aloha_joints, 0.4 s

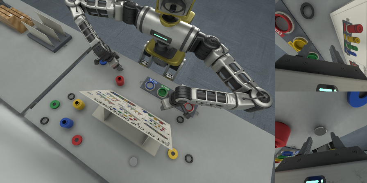R joints 100 67 -116 133 -71 74 -91, 232 -195 38, -38 22 -90, -49 -87 0, 62. L joints 88 63 -90 129 -88 88 -64, 329 212 70, -3 -5 -100, 76 -65 1, 62. Torso joints 332. Base. Camera 611 156 744, -36 -19 -91, -53 85 4
[1.542, 1.099, -1.570, 2.259, -1.544, 1.528, -1.113, 0.56, 1.752, 1.162, -2.023, 2.330, -1.247, 1.290, -1.583, 0.57, 0.332, 0.000, 0.000, 0.000]

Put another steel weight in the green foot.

[1.565, 1.099, -1.599, 2.259, -1.542, 1.514, -1.113, 0.56, 1.720, 1.143, -2.069, 2.310, -1.296, 1.238, -1.595, 0.57, 0.334, 0.000, 0.000, 0.000]
